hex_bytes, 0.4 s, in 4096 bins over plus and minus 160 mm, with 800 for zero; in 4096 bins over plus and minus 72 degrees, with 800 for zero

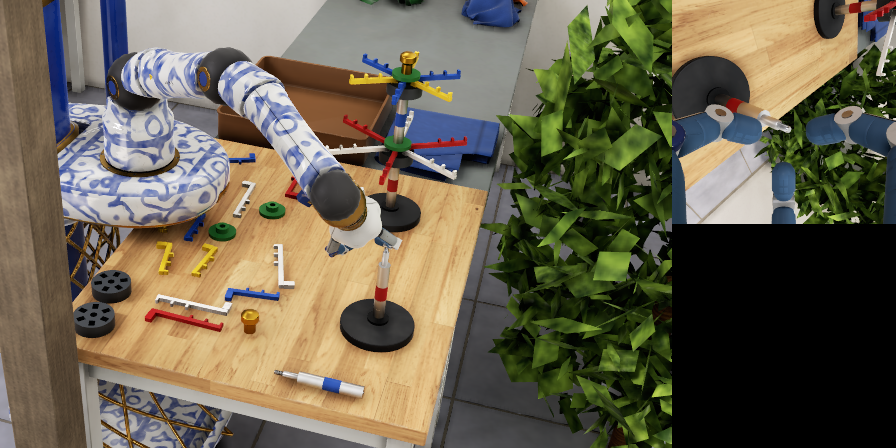R 118 906 1356, 26 70 66, 77 -57 29, 36, tips 0 -26 133, 22 13 132, -23 13 132. Base. Camera 1132, 4 55 84, 100 -7 0

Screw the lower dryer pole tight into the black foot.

7F08EB83EA237B24F9BF0800800800800800800800800800800800800
